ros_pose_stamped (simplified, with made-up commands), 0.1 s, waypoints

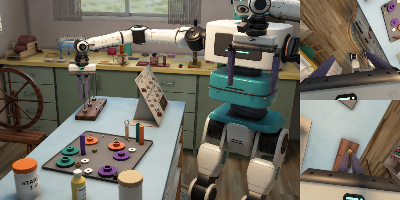R 322 -716 864, 0 0 -100, 67 -75 0, 16. L 410 161 1101, 0 0 -100, 0 -100 0, 128. Base. Camera 1489 536 1419, -77 -55 -32, -59 81 1
right_pose: {position: {x: 0.3221, y: -0.7162, z: 0.8643}, orientation: {x: -0.934, y: -0.356, z: 0.001, w: 0.001}}
right_gripper: {position: 0.0156}
left_pose: {position: {x: 0.4101, y: 0.1614, z: 1.1013}, orientation: {x: 1.000, y: 0.001, z: 0.000, w: 0.000}}
left_gripper: {position: 0.1280}
base: {forward: 0.0000, left: 0.0000, turn_left: 0.000}

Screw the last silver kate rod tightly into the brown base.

right_pose: {position: {x: 0.3220, y: -0.7159, z: 0.8638}, orientation: {x: -0.936, y: -0.351, z: 0.001, w: 0.002}}
right_gripper: {position: 0.0000}
left_pose: {position: {x: 0.4097, y: 0.1620, z: 1.1014}, orientation: {x: 1.000, y: 0.001, z: 0.000, w: 0.000}}
base: {forward: 0.0000, left: 0.0000, turn_left: 0.001}
